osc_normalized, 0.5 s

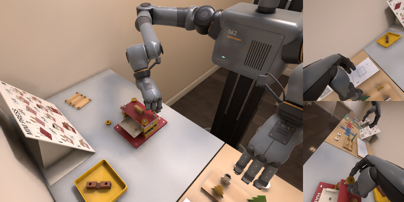R 489 -159 144, 1 -1 -100, 34 94 0, 10, tips 16 26 124, 25 62 125, 6 44 65, -13 41 58. L 536 217 256, 0 -1 -100, -100 0 0, 58, tips 17 -9 124, 27 -84 125, 6 -84 125, -16 -84 121. Base. Camera 848 213 666, -50 -53 -68, -71 71 -3

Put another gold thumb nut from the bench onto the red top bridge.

[0.011, 0.010, -0.071, 0.000, 0.000, 0.000, 1.00, 0.000, 0.000, 0.000, 0.000, 0.000, 0.000, 0.000, 0.000, 0.000, 0.000, 0.000, 0.000, 0.000, 0.000, 0.000, 0.000, 0.000, 0.000, -0.21, 0.000, 0.000, 0.000, 0.000, 0.000, 0.000, 0.000, 0.000, 0.000, 0.000, 0.000, 0.000, 0.000, 0.000, 0.000]
